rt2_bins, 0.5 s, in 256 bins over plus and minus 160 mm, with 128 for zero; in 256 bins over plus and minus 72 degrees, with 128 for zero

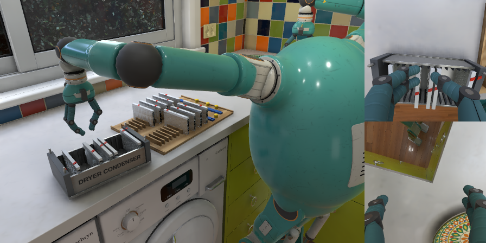R 311 -348 201, 1 1 -100, 84 54 1, 126, tips 0 -75 146, 12 74 147, -12 74 147. L 307 623 128, 0 1 -100, 16 -99 -1, 17, tips 0 18 146, 12 -17 147, -12 -17 147. Base. Camera -514 767 525, 77 -46 -45, -52 -85 -3

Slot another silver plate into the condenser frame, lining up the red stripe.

0 128 128 128 128 128 128 0 128 128 128 128 128 128 128 128 128 178 54 128 128 128 132 220 128 128 128 128 128 128 128 128 128 128 128 128
